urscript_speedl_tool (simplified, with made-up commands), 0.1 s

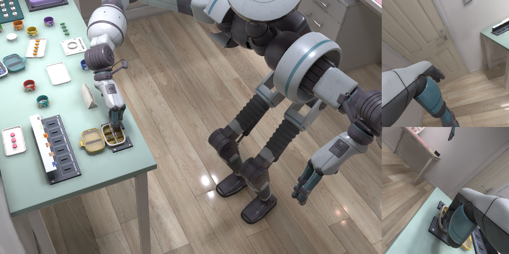R -225 1240 1108, -6 95 -29, 44 -24 -87, 0, tips 30 54 100, 26 59 153, 8 54 93. L 379 978 693, 0 100 0, 79 0 62, 119, tips 21 14 152, 30 -130 154, 6 -130 154. Base. Camera 2066, 3 74 67, 100 -4 0

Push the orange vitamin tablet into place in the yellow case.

right: speedl(in_tool([0.000, 0.000, 0.000, 0.00, 0.00, 0.00]), a=5)
right: rq_move(255)
right: set_thumb([0.000, 0.000, 0.000])
right: set_index([0.000, 0.000, 0.000])
right: set_middle([0.000, 0.000, 0.000])
left: speedl(in_tool([0.000, 0.000, 0.000, 0.00, 0.00, 0.00]), a=5)
left: rq_move(0)
left: set_thumb([0.000, 0.000, 0.000])
left: set_index([0.000, 0.000, 0.000])
left: set_middle([0.000, 0.000, 0.000])
set_base([0.000, 0.000, 0.00])
